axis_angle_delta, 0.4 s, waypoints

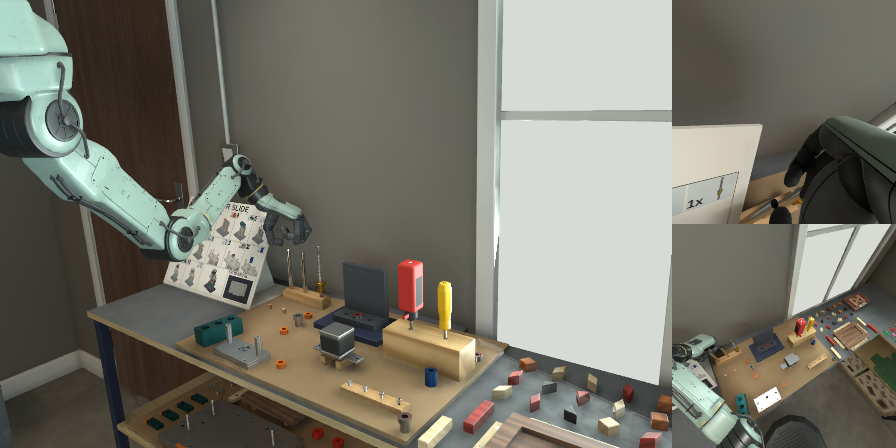R 731 233 172, 0 0 -100, 76 -65 0, 13, tips 22 33 128, 23 79 130, 8 52 89, -13 48 80. Base. Camera -171 -1035 641, 63 73 -26, 75 -66 -6

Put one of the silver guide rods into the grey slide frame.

position: 0.1 0.0 -3.0; rotation: 0.72 -0.53 -0.44 0.1; gripper: 1.3; thumb: 0.0 0.0 0.0; index: 0.0 0.0 0.1; middle: 0.0 0.0 0.0; ring: 0.0 0.0 0.0
base: 0.0 0.0 0.0
